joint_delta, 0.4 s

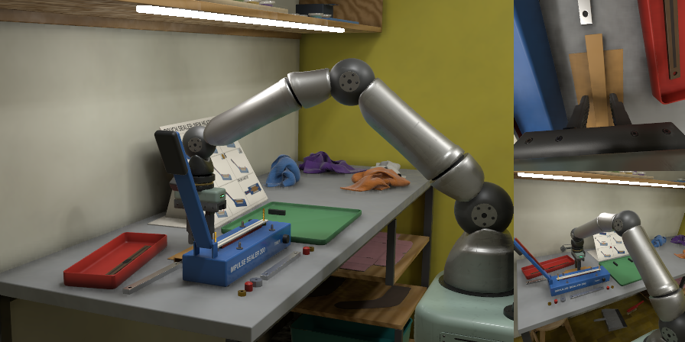R joints -8 42 5 77 -4 62 -76, 641 123 33, 0 0 -100, 100 0 0, 33. Torso joints 387. Camera -116 1472 452, 41 -90 -17, -91 -42 1

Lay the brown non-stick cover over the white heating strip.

R500510500508498481501500
